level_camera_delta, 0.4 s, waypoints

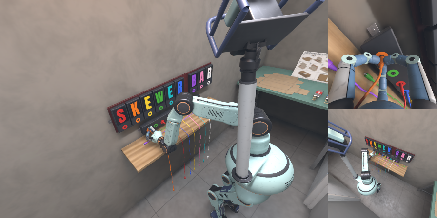R -196 795 890, -60 5 80, 68 -50 54, 9, tips 0 -15 132, 9 5 133, -10 7 133. Base. Camera 1661, -6 56 83, 99 10 0

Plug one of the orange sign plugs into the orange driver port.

R500500500500500500514t500496500i507505499m493503499 B500500500
